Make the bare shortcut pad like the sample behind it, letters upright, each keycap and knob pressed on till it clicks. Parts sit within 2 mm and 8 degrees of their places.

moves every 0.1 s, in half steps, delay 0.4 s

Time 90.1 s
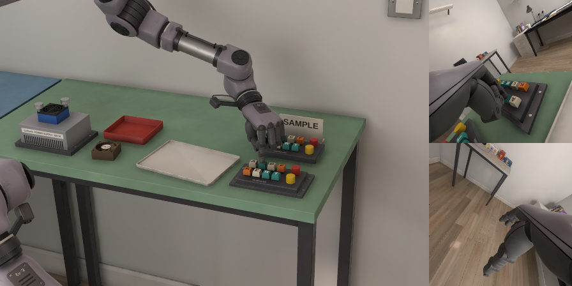C527 R440669436500600500584500446096t515488623i526605624m505606625r484606622l460602603e365632506 L524705636511593465456536582000t521456581i520453624m505457575r489460566l473462559e443628690

L501494494
L513480485
L535482480i500503499
L538496483i500502499
L520510490
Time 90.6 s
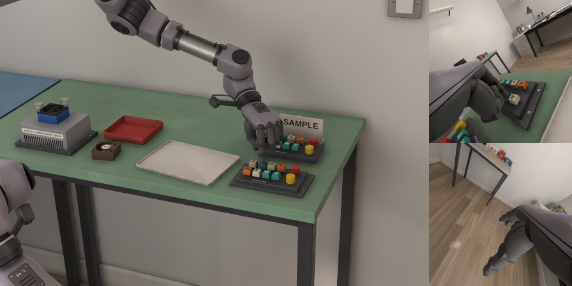C527 R440670436500600500584500446096t515488623i526605624m505606625r484606622l460602603e365632507 L524704636510593466456535582000t521456581i520452625m505457575r489460566l473462559e443628691

L501522502i500499501
L496526508
L495526509i500497501
L495532509i500499500
L493534511
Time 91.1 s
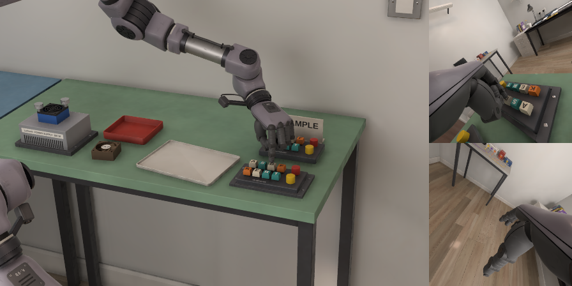C527 R440669436500600500584500446096t515488623i526605624m505606625r484606622l460602603e365632506 L530705633511593466456535582000t521456581i520453624m505457575r489460566l473462559e447630685

Li500498501
L495520507i500502500
L499496496i500503499
L515482483i500504499
L536482477i500503499
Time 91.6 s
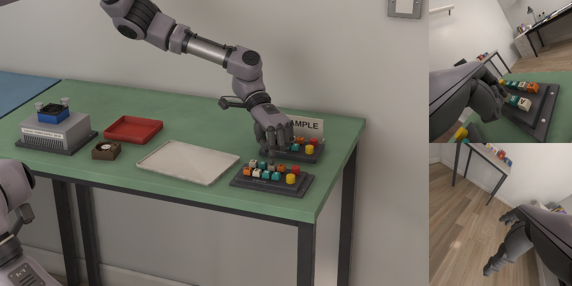C527 R441669436500600500584500446096t515488623i526605624m505606625r484606622l460602603e365632507 L530705634511593464456537582000t521456581i521450625m505457575r489460566l473462559e447629685

L538494483
L519510492
L501522502i500499500
L496526508i500499500
L496528508
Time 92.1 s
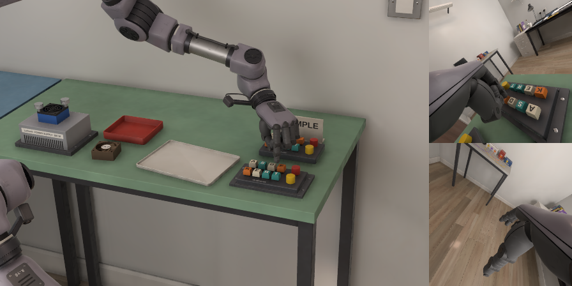C527 R440669436500600500584500446096t515488623i526605624m505606625r484606622l460602603e365632506 L536703631511593466456535582000t521456581i520453624m505457575r489460566l473462559e451630681

L493534511i500501500
L491534512
L491534512
L494520505
L499494496i500502499
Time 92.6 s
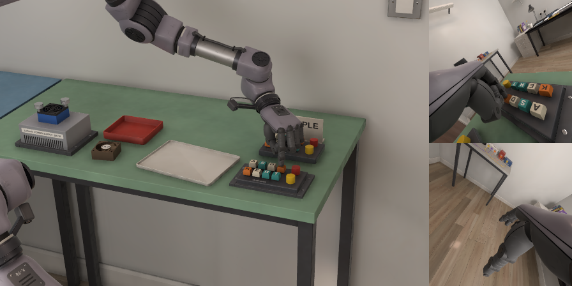C527 R440669436500600500584500446096t515488623i526605624m505606625r484606622l460602603e365632506 L535705631511593464456537582000t521456581i520453624m505457575r489460566l473462559e453629679

L519480485i500503499
L551478475i500502499
L560490476i500499500
L530508487
L503522500
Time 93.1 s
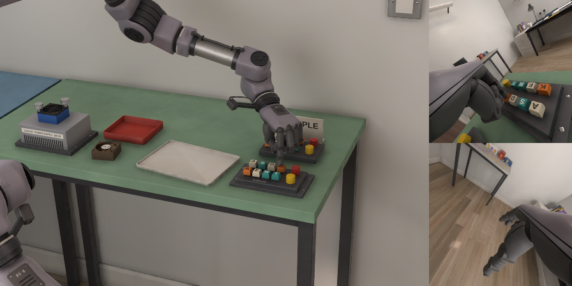C527 R440670436500600500584500446096t515488623i526605624m505606625r484606622l460602603e365632506 L538703630511593466456535582000t521456581i520455624m505457575r489460566l473462559e452630679

L493528508
L496526508
L492532509i500498501
L491532512
L490534513
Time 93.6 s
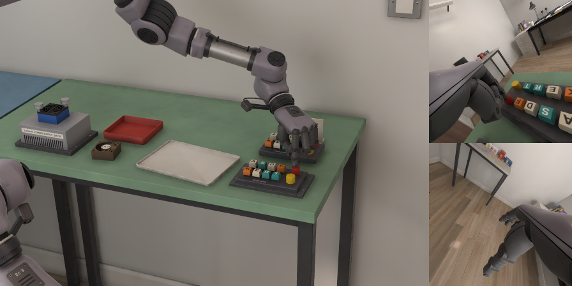C527 R440669436500600500584500446096t515488623i526605624m505606625r484606622l460602603e365632506 L544705628511593465456536582000t520457581i520455624m505457575r489460566l473462559e461628670

L492520506i500498501
L498494497
L501482492i500501500
L503482490i500502499
hold
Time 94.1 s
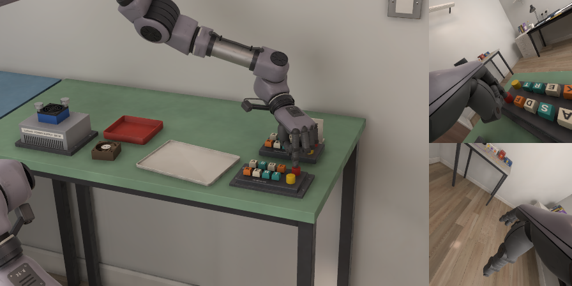C527 R440670436500600500584500446096t515488623i526605624m505606625r484606622l460602603e365632507 L544705629511593464456537582000t521456581i521451625m505457575r489460566l473462559e462627670

hold
Li500501500
Li500500501
L500498500
L498488501
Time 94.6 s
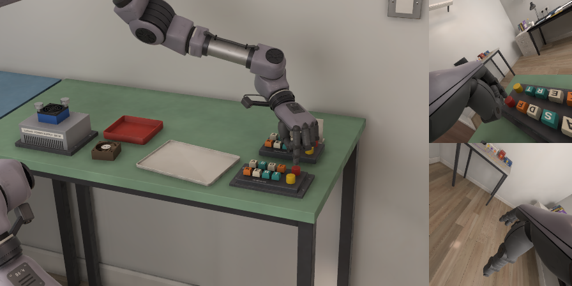C527 R440669436500600500584500446096t515488623i526605624m505606625r484606622l460602603e365632506 L544702627511593466456535582000t521456581i520453624m505457575r489460566l473462559e459628672

L500472503
L497452505
L492436509
L480430523
L472432532
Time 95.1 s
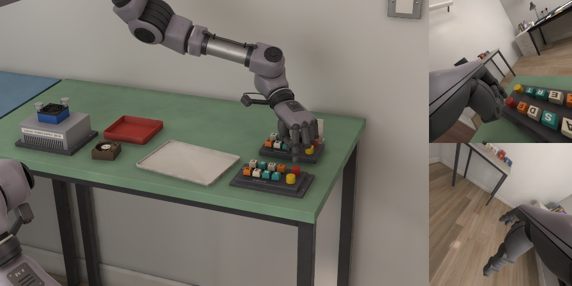C527 R440669436500600500584500446096t515488623i526605624m505606625r484606622l460602603e365632506 L544698628511593466456535582000t521456581i520454624m505457575r489460566l473462559e458628675

L474446528
L481462518
L489482509
hold
L500500500
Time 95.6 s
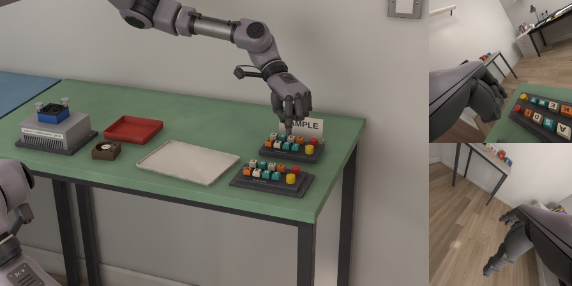C527 R440669436500600500584500446096t515488623i526605624m505606625r484606622l460602603e365632506 L539682634511594467456535583000t521456581i520454624m505457575r489460566l473462559e451622694

hold
Li500498501
Lt501498505i501492503m500500504r500500501
Lt498508529i503471505m500496521r500502513l500502506
Lt496532543i504460504m500473543r500490539l500499527
Lt495551534i504453498m500448544r497454553l496475546
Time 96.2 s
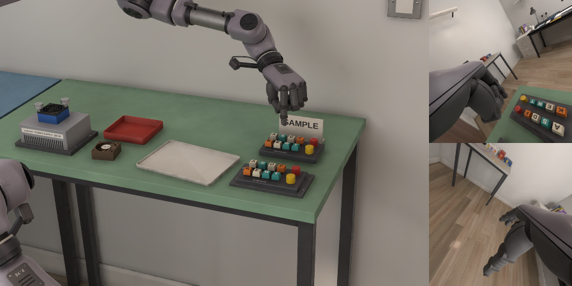C527 R440669436500600500584500446096t515488623i526605624m505606625r484606622l460602603e365632506 L537680635511593466456535582000t521456581i520454624m505457575r489460566l473462559e450620697

Lt497545515i503468497m500449527r495436540l489444539
Lt498528500m500467507r495445515l488442517
Lt499512498i501489497m500484500r498478500
Lm500491499r499491498l497485494
Lm500494500l498493496
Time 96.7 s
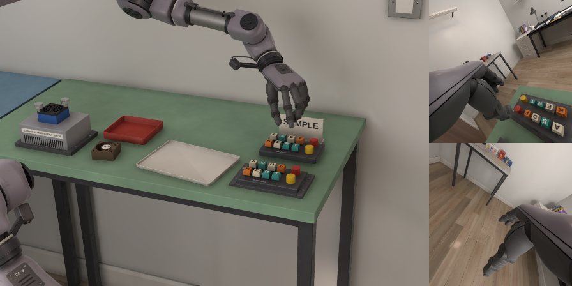C527 R440669436500600500584500446096t515488623i526605624m505606625r484606622l460602603e365632506 L537680635511593466456535582077t516500625i525405627m505411625r486421622l469439607e450620697

hold
hold
hold
hold
hold
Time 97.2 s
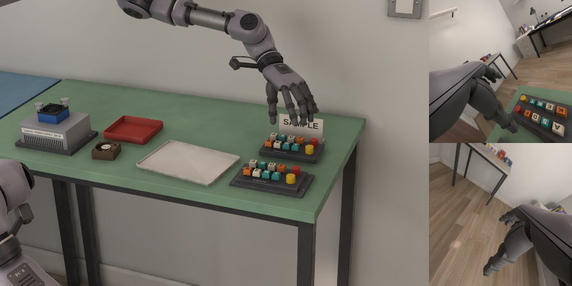C527 R440669436500600500584500446096t515488623i526605624m505606625r484606622l460602603e365632506 L537680635511593466456535582096t515512623i526394624m505393625r484394622l461402605e450620697

hold
hold
hold
hold
hold
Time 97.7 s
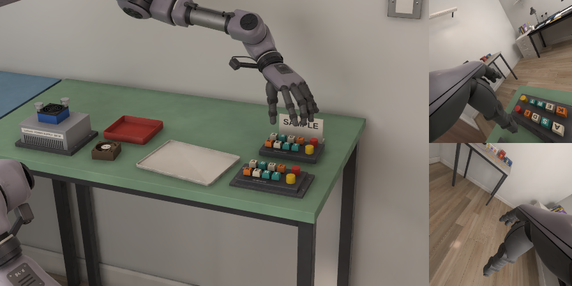C527 R440669436500600500584500446096t515488623i526605624m505606625r484606622l460602603e365632506 L537680635511593466456535582096t515512623i526394624m505393625r484394622l461402605e450620697

hold
hold
hold
hold
hold
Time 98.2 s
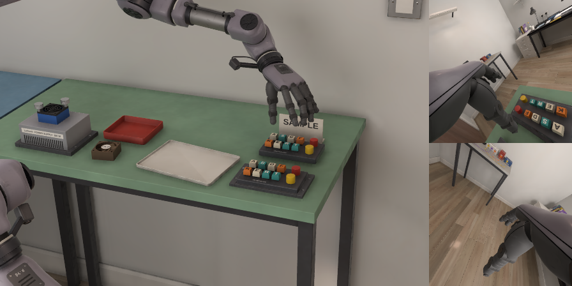C527 R440669436500600500584500446096t515488623i526605624m505606625r484606622l460602603e365632506 L537680635511593466456535582096t515512623i526394624m505393625r484394622l461402605e450620697

done
